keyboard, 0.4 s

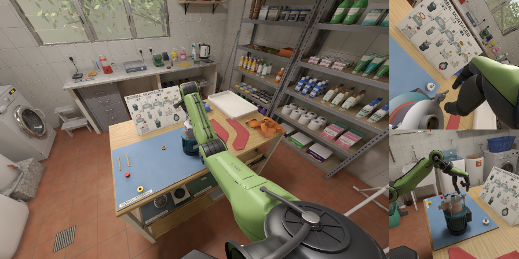R -43 446 648, 24 96 15, -52 -1 85, 20, tips 15 23 124, 15 71 126, 7 44 74, -10 40 66. Base. Head -27 42. Camera 727, 0 67 74, 100 0 0

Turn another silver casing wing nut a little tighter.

> a1 f4 s2 i6 q12 l8 x1
